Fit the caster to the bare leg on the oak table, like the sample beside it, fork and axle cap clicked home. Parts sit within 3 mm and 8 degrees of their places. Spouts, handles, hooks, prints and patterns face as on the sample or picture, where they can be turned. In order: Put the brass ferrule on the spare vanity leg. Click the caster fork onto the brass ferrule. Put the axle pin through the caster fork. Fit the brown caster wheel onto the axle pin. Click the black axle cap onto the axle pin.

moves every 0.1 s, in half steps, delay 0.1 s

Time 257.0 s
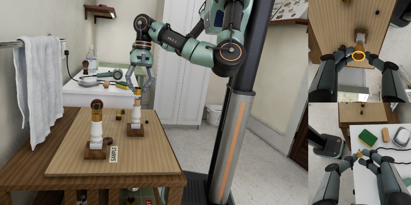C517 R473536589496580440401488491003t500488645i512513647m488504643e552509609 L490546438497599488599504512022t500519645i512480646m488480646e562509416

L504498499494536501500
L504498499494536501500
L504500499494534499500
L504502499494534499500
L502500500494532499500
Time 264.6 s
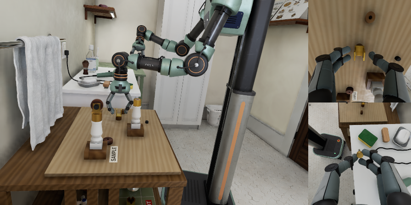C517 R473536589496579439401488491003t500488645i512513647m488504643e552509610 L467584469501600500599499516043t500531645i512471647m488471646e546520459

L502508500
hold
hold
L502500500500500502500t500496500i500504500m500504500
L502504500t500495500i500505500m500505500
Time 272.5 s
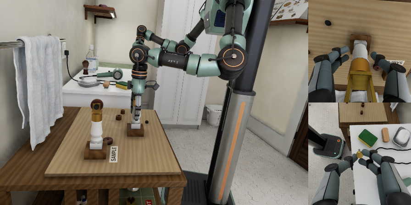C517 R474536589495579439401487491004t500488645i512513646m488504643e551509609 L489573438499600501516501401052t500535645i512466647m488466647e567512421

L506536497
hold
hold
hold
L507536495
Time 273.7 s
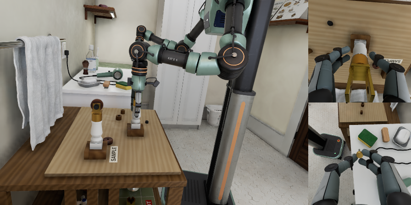C517 R472537589496580440401488491004t500488645i512513646m488504643e551509610 L489564438500600501517501401046t500532645i512469647m488469646e565508414

L504402501m500499500
L502416500
L494446499500494498500
L486472499500488500500
L473496497500482502500
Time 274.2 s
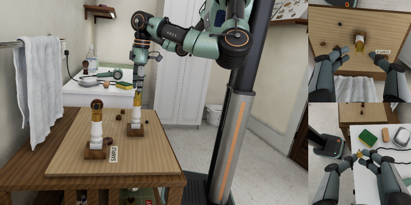C517 R473536589496580440401488491004t500488645i512513646m488504643e551509610 L488543438500600500520500402048t500533645i512468647m488468646e559500406

L462512491498474502500
L457526485498468500500
L456534480498466502500
L459542473498464502500
L464546468498464502500
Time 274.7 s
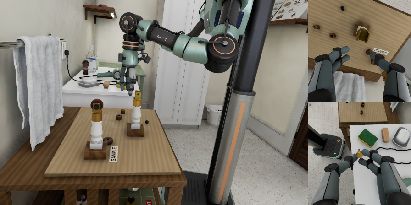C517 R473536589496580440401488491004t500488645i512513646m488504643e552509609 L477549433499600499546500411048t500533645i512468647m488468646e553506415

L469552463499464504500
L472556458497464505500
L477562453496464503500
L481564451498464502500
L487564450499466504500
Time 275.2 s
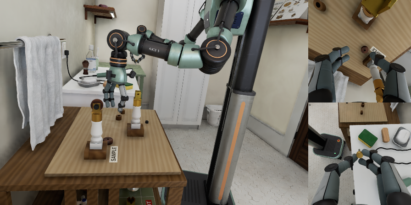C517 R473536589496580440401488491004t500488645i512513646m488504643e552509610 L468565422498600497573499432048t500533645i512468647m488468646e549508418

L492560455499472504500
L498544468498480502500
L501528484498488502500
L503512495
L504502499498498500500
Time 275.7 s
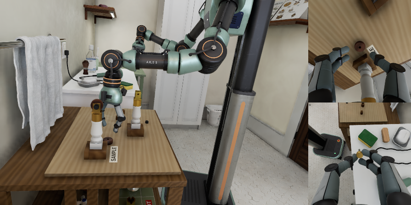C517 R473536589496580440401488491004t500488645i512513646m488504643e552509610 L467578413497600496586500448049t500533645i512468647m488468646e548508419

hold
L502498500500500500500
hold
L502508500
L502520500498500502500
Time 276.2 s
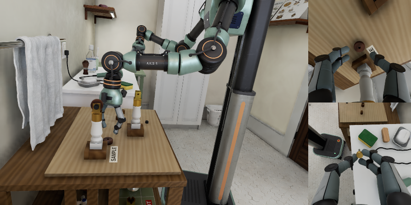C517 R473536589496580440401488491004t500488645i512513646m488504643e552509610 L467579412497600495586500449049t500533645i512468647m488468646e547508420

L502534498
L504542497
L502536500498500500500
L502526500
L502512502
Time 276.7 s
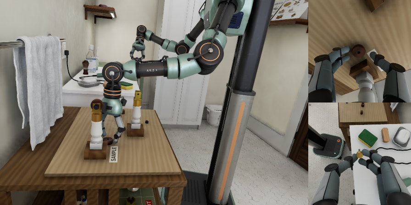C517 R473536589496580440401488491004t500488645i512513646m488504643e552509610 L467588412496600494586500449049t500533645i512468647m488468646e546510424

hold
L502498500
hold
Lt500497501i500505500m500504501
Lt500496501
L502500500t500495500i500505500m500505500
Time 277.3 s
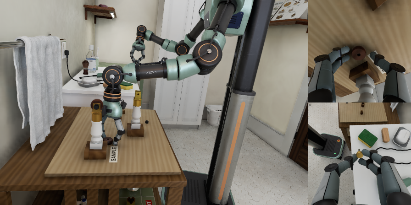C517 R473536589496580440401488491004t500488645i512513646m488504643e552509610 L467590412496600494586500449046t500532645i512470647m488469647e546510424

Lt500495500i500505500m500506500
Lt500494500i500505500m500506500
L502498500t500495500i500506500m500506500
Lt500495500i500506500m500506500
Lt500499500i500506500m500506500
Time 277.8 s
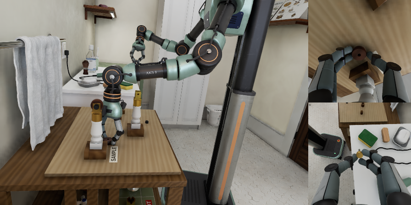C517 R473536589496580440401488491004t500488645i512513646m488504643e552509610 L467590412496600494586500449032t500525646i512475647m488476647e546510424

Lt500497499i500503499m500502499
Lt500493498i500504498m500504498
Lt500489496i500506497m500506497
L502496500i500506498
L502486502t500490497i500507498m500507498
L502474502
L501464504504500499500
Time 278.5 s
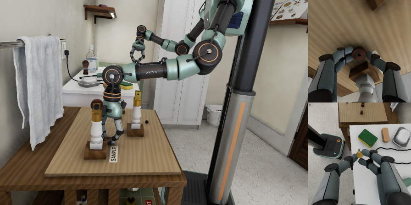C517 R473536589496580440401488491004t500488645i512513646m488504643e552509610 L467588412496600494586500449029t500524645i512477646m488478646e546510423

L502452510512500498500
L502438524519498494500
L504426536527494491500
L504416546533494490500
L505414552535494490500
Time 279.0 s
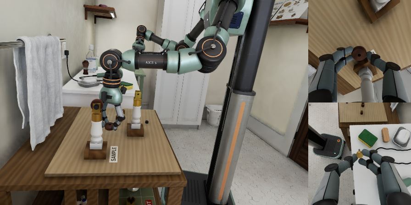C517 R473536589496580440401488491004t500488645i512513646m488504643e552509610 L467573418501599510587504451029t500524645i512477646m488478646e546505416

L506416554533494490500
L504414556535494490500
L506416558535494490500
L506418556535494490500
L506424554533496490500
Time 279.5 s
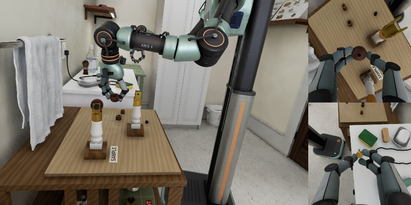C517 R473536589496580440401488491004t500488645i512513646m488504643e552509610 L468550434507591541591511459029t500524645i512477646m488478646e543499410

L506434546527496491500
L504454534519496494500
L504472522513498496500
L504486511
L503494504
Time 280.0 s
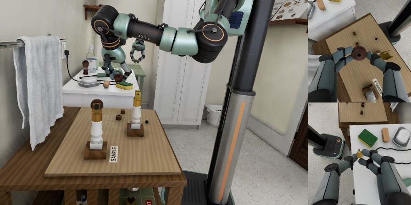C517 R473536589496580440401488491004t500488645i512513646m488504643e552509610 L469537444511581558592513464029t500524645i512477646m488478646e542497409

hold
hold
hold
B501507506
B501520516
B502535527
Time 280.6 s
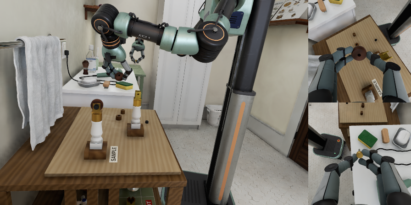C517 R471537584497579439401487489004t500488645i512513646m488504643e549509605 L470536440510581557593513466029t500524645i512477646m488478646e543498405

B502546536
B503556544
L502502489 B503560548
B502561549
B502556545
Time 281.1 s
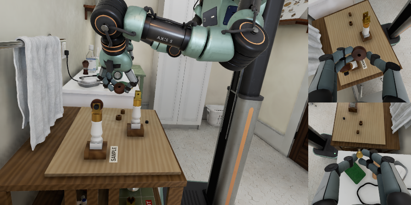C517 R458536537506580440404488474004t500488645i512513646m488504643e534509575 L478537394501581559597513480029t500524645i512477646m488478646e554497376

B502548539
B502540533
B501527522
B501512511
hold
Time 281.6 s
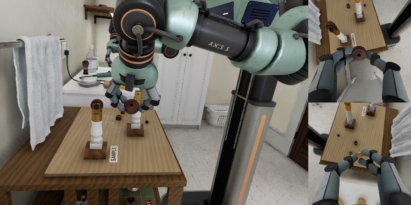C517 R454536497513580441408488463004t500488645i512513646m488504643e523509542 L492537358494580559599513492029t500524645i512477646m488478646e571498347

hold
hold
hold
hold
hold
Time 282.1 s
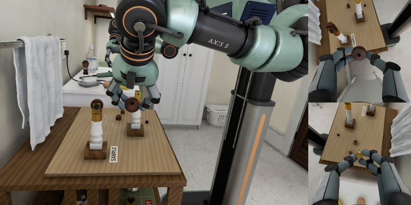C517 R454536500513579441408488463004t500488645i512513646m488504643e523509542 L491537360494581559599513492029t500524645i512477646m488478646e571497347

hold
hold
hold
R508500497496500499500 L502498514504500499500
R514502485491502497500 L503498526510498498500
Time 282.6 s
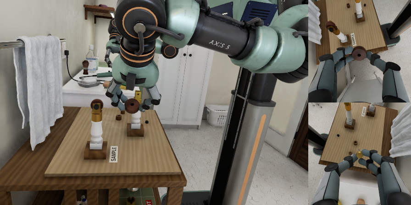C517 R454537499514579440408488463004t500488645i512513646m488504643e524509542 L491537361494580560599513492029t500524645i512477646m488478646e571498347

R523506471485504495500 L502500546516496499500
R534508461478504490500 L502500569524496498500
R538510454472504489500 L503502585530496497500
R541514448467506488500 L503502597534494496500
R545516445467506488500 L504502599536494496500
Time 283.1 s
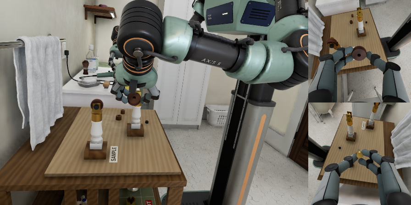C517 R463539487517562424405489470004t500488645i512513646m488504643e532514541 L491537380493564577599511499029t500524645i512477646m488478646e572505354

R545516445467506488500 L503502597536494498500
R545516445467506488500 L503504595534494498500
R545518445467506488500 L501504595534494496500
R543520445467506488500 L501504597536494496500
R543524445465506488500 L502506599536494498500
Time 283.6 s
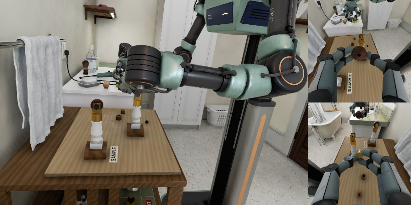C517 R475544471519534408403493478004t500488645i512513646m488504643e543520535 L490538407490535593599507508029t500524645i512477646m488478646e574515370

R543524447467506488500 L504508599536494498500
R543526447467506488500 L503508597534494496500
R537528455472504489500 L504508589532496496500
R528528464476504492500 L501510575528496497500
R518524478483504495500 L501512553520496498500
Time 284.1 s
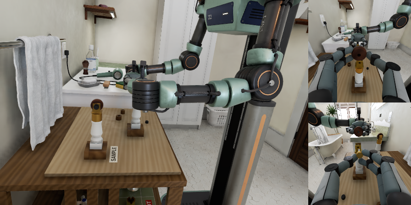C517 R485550459516507402401498483004t500488645i512513646m488504643e550522527 L490539430486508599599502514029t500524645i512477646m488478646e575521386

R510518490491502496500 L503510530510498500500
R506508497 L502504512504500499500
L502500502
L502498500
hold
hold
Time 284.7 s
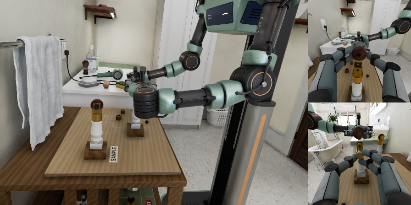C517 R486553457515500401401500485004t500488645i512513646m488504643e551522525 L490541436485500599599500515029t500524645i512477646m488478646e575522393

L502500500498500500500
R500498500498500500500 L502502498496500501500
L502504498494500499500
R502498500 L501506496492498499500
L502510498494498499500
L502514500496500499500
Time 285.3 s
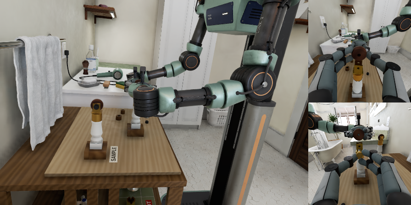C517 R486553457515500401401500485004t500488645i512513646m488504643e550522524 L490543435484505599599500516029t500524645i512477646m488478646e575522393

L502512500
L502510500
hold
hold
hold
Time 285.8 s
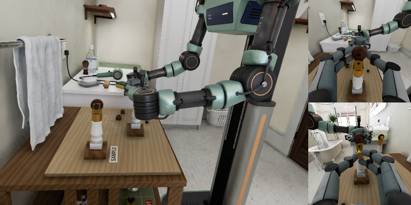C517 R486553457515500401401500485004t500488645i512513646m488504643e550522524 L490546435484507599599500516029t500524645i512477646m488478646e575522393

L502504502
R502498500 L502512502498500500500
R503498491500502500500 L502518502
R505498483498504500500 L502520500498498500500
R506498475498506500500 L502518500
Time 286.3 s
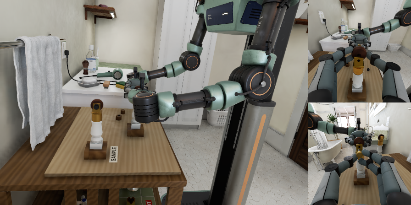C517 R487553455514499401401500486004t500488645i512513646m488504643e551522523 L490550435484508598599500516029t500524645i512477646m488478646e574522393

R505498473498506500500 L502514502498498500500
R506498477
R505498485
R502498489
R503498493
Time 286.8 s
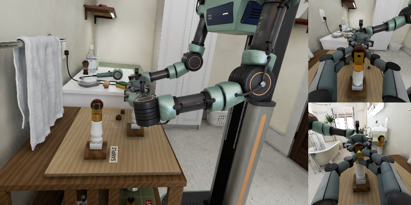C517 R487553450511498401401500489004t500488645i512513646m488504643e553523520 L490552435483508598599500517029t500524645i512477646m488478646e574522393

hold
R502498500
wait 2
R503498495
R503498491
R504498487
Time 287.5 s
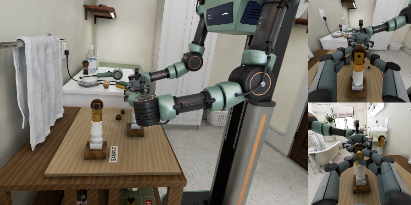C517 R488553448511498401401500489004t500488645i512513646m488504643e553522519 L490552435483508598599500517029t500524645i512477646m488478646e574522393

R503498485
R503498485
R504498489
hold
R502498500
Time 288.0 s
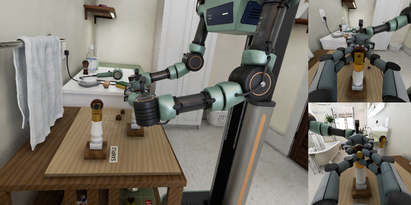C517 R488553445511498401401500489004t500488645i512512646m488504643e554522516 L490552435483508598599500517029t500524645i512477646m488478646e574522393

hold
hold
Rt500504499i500494498 Lt500496499i500504499m500504499
Rt500501500i500499500 Lt500501500i500501500m500501500
Rt500498500i500501500m500502500 Lt500501500i500498500m500498500
Rt500497499i500503499m500503500 Lt500502500i500497500m500497500
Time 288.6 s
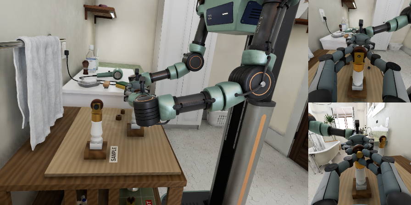C517 R488553445511498401401500489006t500486646i512514647m488504643e554522516 L490552435483508598599500517032t500525645i512476647m488477647e574522393

Rt500496499i500503499m500505500 Lt500503500i500496500m500496500
Rt500494500i500506500m500510502 Lt500506500i500494500m500493500
Ri500504500m500511502
Rm500510503
Ri500501500
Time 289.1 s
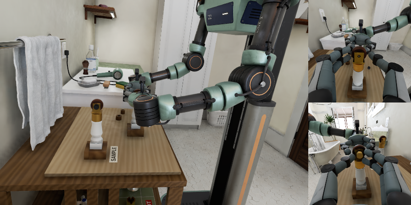C517 R488553445511498401401500489020t500480645i512519646m488516645e554522516 L490552435483508598599500517044t500531645i512470647m488470647e574522393

Rm500504501 Lt500501500
Rt500499500
hold
hold
R501500514t500491500i500509500m500509500 L502498487t500497500i500502500m500502500
R499498527t500489500i500511500m500511500 L504498475t500491498i500507499m500507499
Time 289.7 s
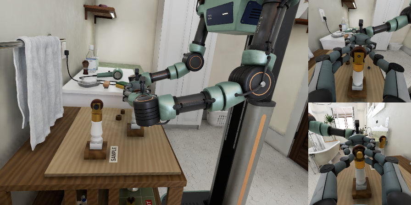C517 R488553446511498401401500489027t500477645i512521646m488521646e553522517 L490552434483508598599500517045t500532645i512470647m488469647e574522393

R495488529504500499500t500491500 L506498468498500500500t500496499i500503499m500503499
R490474524508500501500 L508492466496500499500t500501500i500501500m500501500
R483454517516498501500 L511480472487502498500i500498500
R477438508522496500500 L512466477480502500500i500498501
R480444504520498500500 L513454479473502499500m500499500
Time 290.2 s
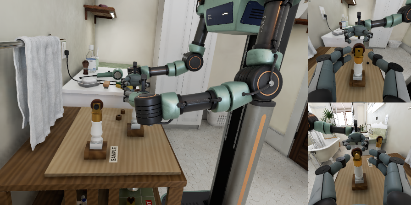C517 R484544451513510401401501488045t500468645i512530646m488530646e554523521 L492548426484518597599501516040t500529645i512472646m488472646e578521386

R486462502512498500500 L512448477469502497500
R494480501506500501500 L513446479469502497500
L513450481471502499500
R502498502 L510464486480502500500
L507476493489500498500
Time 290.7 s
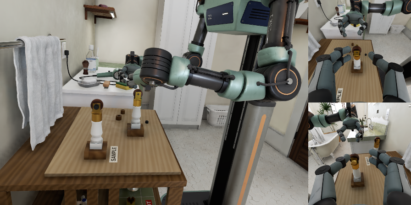C517 R482540451513516402401501487045t500468645i512530646m488530646e553522521 L495536421486543589599503514041t500530645i512471647m488471646e582519378

L504488497496500499500
hold
hold
B500499499
B498492491
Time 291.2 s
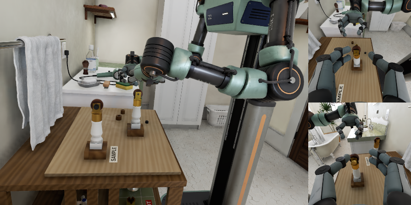C517 R482540452512516402401501488045t500468645i512530646m488530646e553522521 L495535420487544589599502514041t500530645i512471647m488471646e582518377

B495478476
B492464460
B489453449
B487445440
R503498508 B487445440
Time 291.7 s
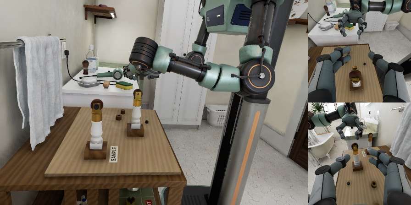C517 R483540490497516401400501503045t500468645i512530646m488530646e564522548 L491535457501544590600502498041t500530645i512471647m488471646e570519401

B488451446
B490461456
B493473469
B497488484
hold
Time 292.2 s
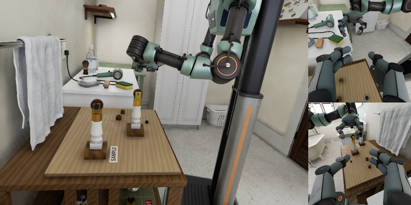C517 R490540526483516403402501518045t500468645i512530646m488530646e578522570 L494535492514545588599502484041t500530645i512471647m488471646e563518423

hold
hold
hold
hold
hold
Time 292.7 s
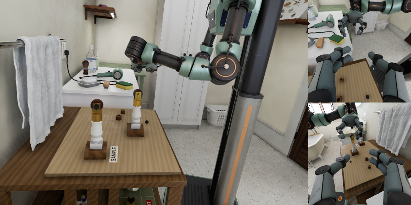C517 R489540524483516403402501518045t500468645i512530646m488530646e578522569 L493535490514544589599502484041t500530645i512471647m488471646e563518423

hold
hold
hold
L503504495496500501500t500498500i500503500m500502500
L505510495490500502500t500496500i500505500m500505500
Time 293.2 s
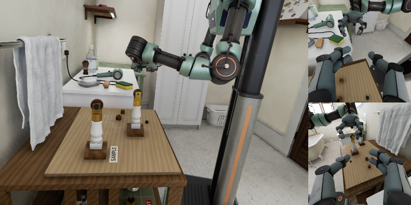C517 R489540524483516403402501518045t500468645i512530646m488530646e578522569 L493535490513545588599502484041t500529645i512472647m488472646e563518423

L508520488482500503500i500506500
L509530482476500504500t500496500i500505500m500505500
L508538476469500506500t500496500i500505499m500505500
L508542474465500506500t500496500i500503499
L510542474465502508500t500498500i500503500m500502500
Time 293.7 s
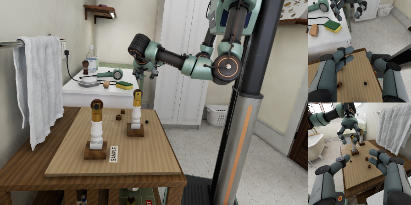C517 R489540524483516403402501518045t500468645i512530646m488530646e578522569 L494544485512563577599502483028t500524645i512479646m488478646e564519423

L511544474465502506500t500489497i500509498m500508498
L510544476465500506500t500497500i500501500m500502500
L510546476465500506500t500490497i500507498m500508498
L510544476465500506500t500504502i500496501m500497501
L510546474463502507500
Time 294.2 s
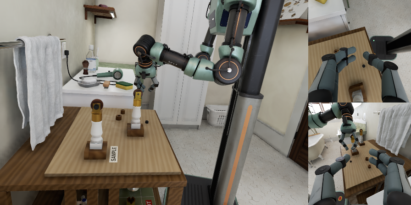C517 R489540524483516403402501518045t500468645i512530646m488530646e578522569 L497558477508587549598501482013t500515643i512485645m488485645e569521432

L510546476465502506500
L512546476465500506500
L510546476465500506500
L510546474463500507500
L508542476467500508500
